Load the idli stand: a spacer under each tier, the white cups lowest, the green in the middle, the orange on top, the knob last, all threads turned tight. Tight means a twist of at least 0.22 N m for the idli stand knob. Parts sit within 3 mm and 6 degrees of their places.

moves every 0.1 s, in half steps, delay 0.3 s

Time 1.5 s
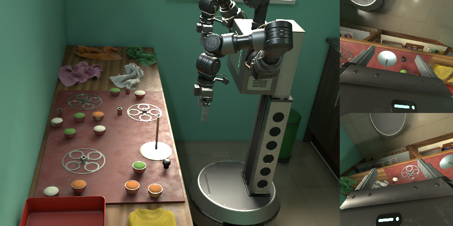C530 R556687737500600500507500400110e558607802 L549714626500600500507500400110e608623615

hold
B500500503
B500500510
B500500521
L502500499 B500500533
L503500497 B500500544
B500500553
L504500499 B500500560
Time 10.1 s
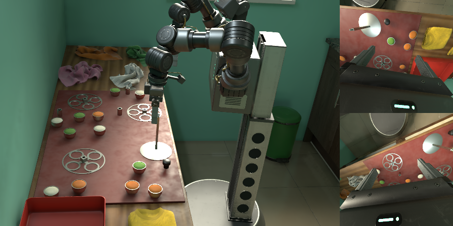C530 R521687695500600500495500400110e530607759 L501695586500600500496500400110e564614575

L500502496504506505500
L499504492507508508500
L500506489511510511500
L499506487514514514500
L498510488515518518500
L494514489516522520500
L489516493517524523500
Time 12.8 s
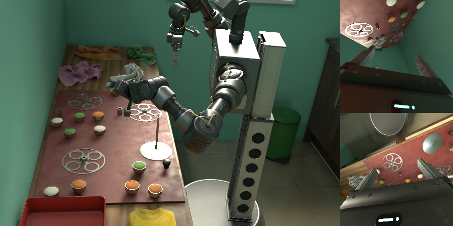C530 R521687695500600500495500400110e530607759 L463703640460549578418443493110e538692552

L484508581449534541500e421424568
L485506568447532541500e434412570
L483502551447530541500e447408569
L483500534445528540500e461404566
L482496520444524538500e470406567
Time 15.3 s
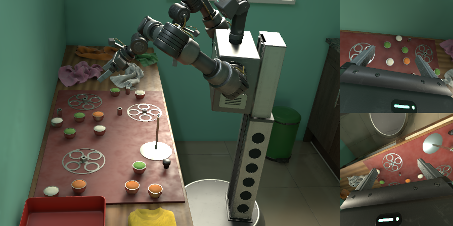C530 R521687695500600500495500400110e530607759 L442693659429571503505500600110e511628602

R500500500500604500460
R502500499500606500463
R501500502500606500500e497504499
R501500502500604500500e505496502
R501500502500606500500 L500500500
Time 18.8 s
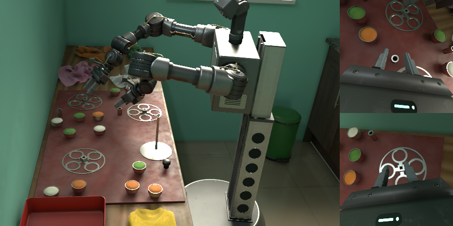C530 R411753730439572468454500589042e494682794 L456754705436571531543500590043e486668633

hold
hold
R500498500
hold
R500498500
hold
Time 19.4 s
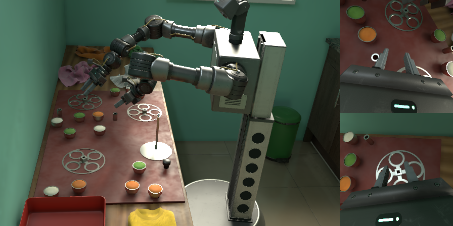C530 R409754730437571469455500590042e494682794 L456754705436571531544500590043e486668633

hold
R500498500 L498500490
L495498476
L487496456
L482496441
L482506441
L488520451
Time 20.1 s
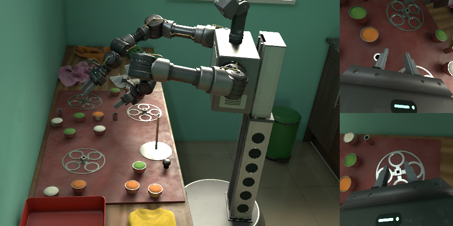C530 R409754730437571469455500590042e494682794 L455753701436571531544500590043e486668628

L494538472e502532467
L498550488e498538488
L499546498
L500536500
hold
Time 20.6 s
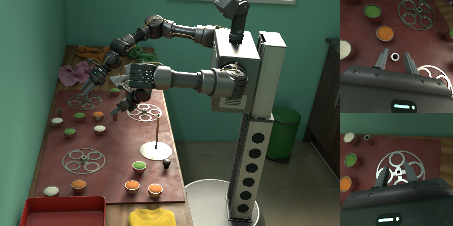C530 R409754730437571469455500590042e494682794 L452759691436571531544500590043e487674617

L500506500
hold
L501500502500500500470
hold
hold
hold
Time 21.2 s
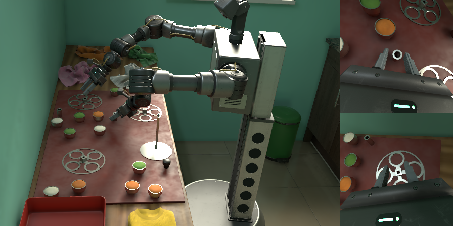C530 R409754730437571469455500590042e494682794 L452764691436571531544500590043e487678617

hold
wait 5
L500498500
L502486499500504500500
L504472499500508500500
L509444490500518500500
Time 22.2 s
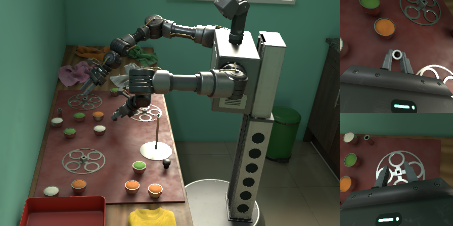C530 R409754730437571469455500590042e494682794 L452764692436571531544500590021e487678617

L520426480502526499500
L534418455502532499500
L551426436500534500500
L560434422500536500500e577466364
L565442418500536500500e589474368
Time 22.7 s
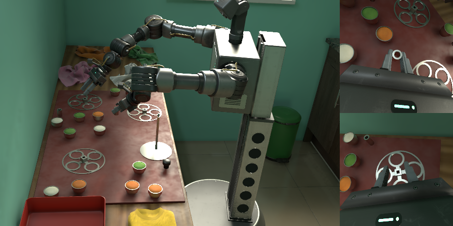C530 R409754730437571469455500589042e494682794 L456751688442571540557500582021e492669604

L566446415500534500500
L567448413500534500500
L567446413499534498500
L567446413499534498500
L567446413499534498500
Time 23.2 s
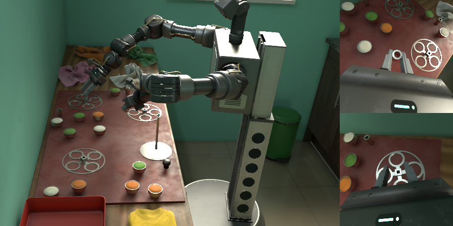C530 R409754730437571469455500589042e494682794 L471736668455570555578501563021e513664572

L566448413500534500500
L567448411500534500500
L567446411499534498500
L567448411499534498500
L567450411499532498500
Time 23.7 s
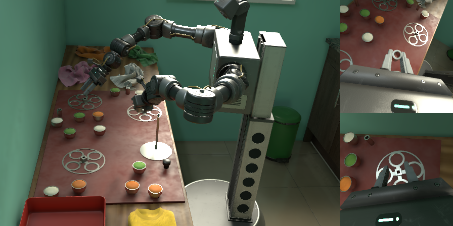C530 R409754730437571469455500589042e494682794 L486723647472570566592501538021e543668551

L566464413499532498500
L559476420499528498500
L546490440499522498500
L530498461499514498500
L514502480
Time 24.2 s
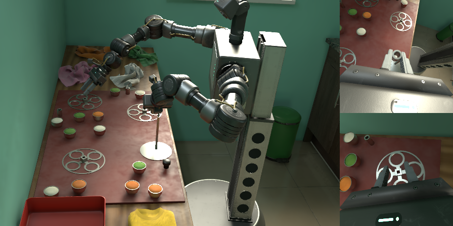C530 R409753730437571469455500589042e494682794 L502713626490570571599501513021e563677544

hold
hold
hold
R500510500 L499500515
R500522500 L497500531
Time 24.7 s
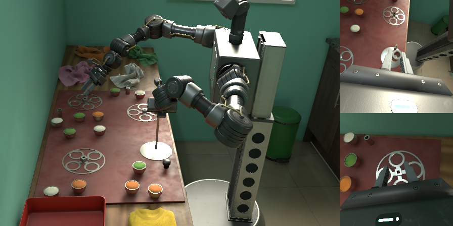C530 R409754730437571469455500590042e494682794 L506713621495570571600500507021e566679544

R503540501e498518494 L496502551
R501550502498500501500 L495506560500502500500
R503548501 L496522546
R501534502500500500470 L498540524500500500500
R500518500 L500554506e500506500
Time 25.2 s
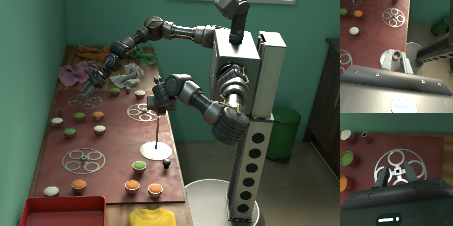C530 R409760730437571469455500589042e494686793 L505714629495571571600500507021e562676545

L502564499
L501582497
L500604500
L500618500
L499622498
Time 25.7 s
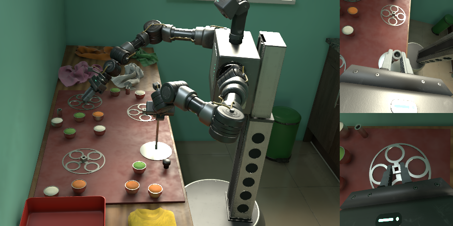C530 R409765730437571468455500589022e494689792 L505727632496571571600500506021e560677545

L500616500e474528504
L500602500e474530505
L502574499
L500546500
L500520500
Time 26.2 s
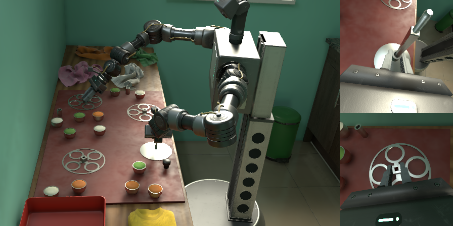C530 R409765730437571468455500589022e494689792 L505755632496571571600500506021e555683546

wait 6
R500502500
hold
hold
L500500500500500500514
hold
hold
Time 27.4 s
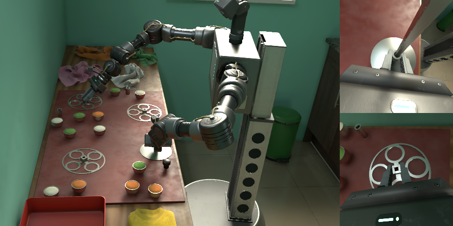C530 R409765730437571468455500589022e494689792 L505761632495571570600500507021e553685546

hold
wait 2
L500494500
L499480496
L498462484
L496446461
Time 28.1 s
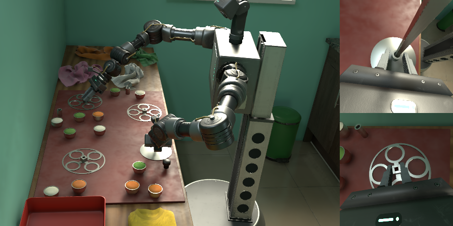C530 R409765730437571468455500589022e494689792 L505761632495571570600500507035e553685546

L482446441500494500500
L456460429500486500500
L429476443500478500500
L411490474499476498500
L399498510499474498538
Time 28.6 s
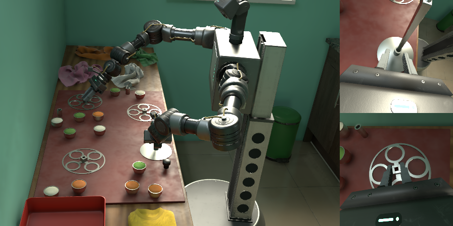C530 R409765730437571468455500589022e494689792 L502750622492571570599500511035e562684544

L390504537500472500500e418480520
L386506554501470502500
L384504561499470503500
L384506561498470501500
L382504562500470500500
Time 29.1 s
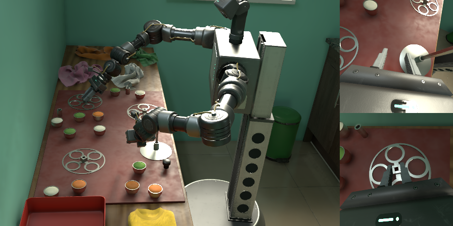C530 R409765730437571469455500589022e494689792 L480750622480571568596499529055e551682547

L384506561500470500500e403496556
L384504561501470502500e407496561
L386506560501470502500e411500566
L385506558501470502500e412502574
L383506559500470500500e413506582
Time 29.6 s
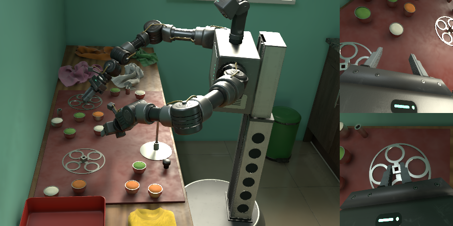C530 R409765730437571468455500589022e494689792 L453751637464571561586499551073e528680558

L385506558498470501500
L383506559498470501500
L385506558498470501500
L385506558501470502500
L387506558501470502500
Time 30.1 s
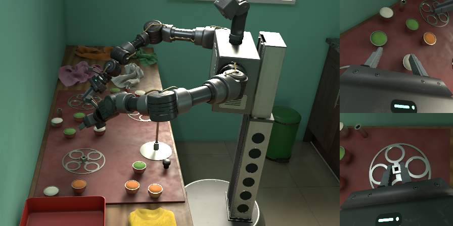C530 R409765730437571468455500589022e494689793 L422752652450571549569500572073e503681581

L391506556498472501500
L396504554498474501500
L414504545498478501500
L440504529501482502500
L465502515
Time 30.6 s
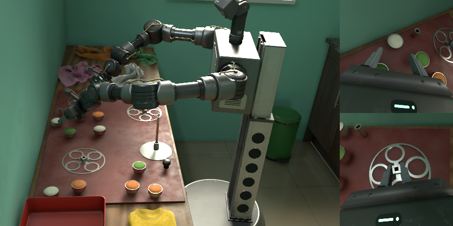C530 R409765730437571469455500590022e494689793 L398753664441571537553500585073e491684602

hold
L494500502498498501500
hold
hold
R500490500500498500500
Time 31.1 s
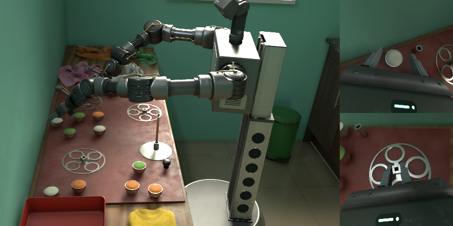C530 R409765730437571468455500589022e494689793 L388754670437571531544500590073e486688621

R501474497500494500500
R510444488500486500500
R522424474500480500500
R544420451500474500500
R561430434500472500500 L502498499
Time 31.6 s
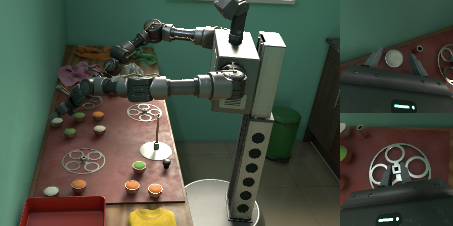C530 R410761729438571466452500588022e494686794 L387754670437571531544500590073e486688621

R573442421498472501500
R577450415498474501500
R581454414500474500500e501458485
R581454414500474500500
R581454414500474500500
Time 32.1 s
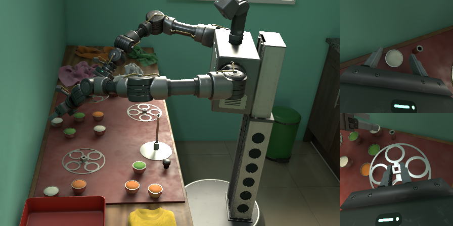C530 R424745714447570453434500575022e495675795 L388754670437571531544500590073e486688621

R581456414500474500500 L502498499
R578456417500474500500 L511490500
R579456415500472500500 L523480500
R580456416500472500500 L545460496
R583454415500474500500 L564444495
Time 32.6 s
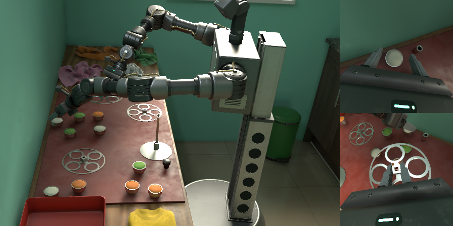C530 R443734693458571443419500559022e494666788 L388754670437571531544500590073e486687620

R583454415500474500500e502464450 L575430495e521440426
R581454416500474500500e503464445 L574432498e524442440
R580456418500474500500e505466445 L559446499
R580456418499474498500e506470442 L540468498
R580458418497474499500e507470440 L519486499
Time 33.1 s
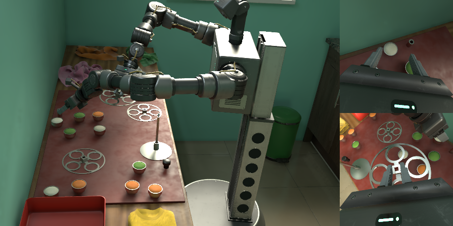C530 R462724673472571435408499540022e494658777 L402741669436570531544500590073e490676606

R580460416498474501500
R581464416498474501500
R585472414500472500500
R585482414500472500500
R585492414500474500500
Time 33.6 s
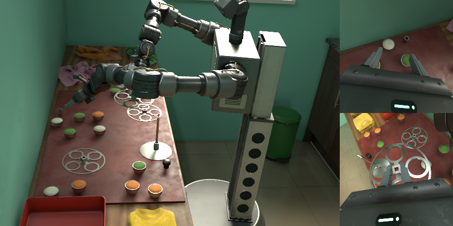C530 R479715655485571431402500521022e496652765 L407736669436571531544500590073e492673602

R579502421500476500500
R570506431500478500500
R553506448498484501500
R534504466498490501500
R516502485
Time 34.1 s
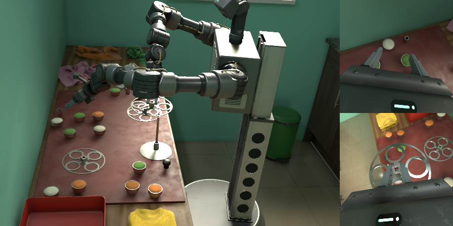C530 R501713633501571430400500498022e499651744 L407736669437571531544500590073e492673602

hold
hold
hold
hold
R499512503
R499524503
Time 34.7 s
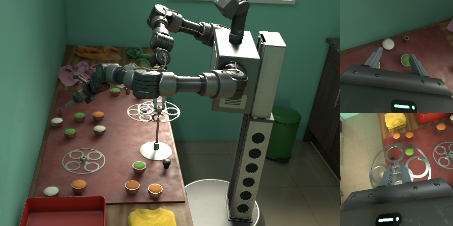C530 R505714628504571429400500493022e500652739 L407736669437571531544500590073e492673602

R499538503
R500546500499498498500
R502564499
R500578500500500500500
R499598503e489560489
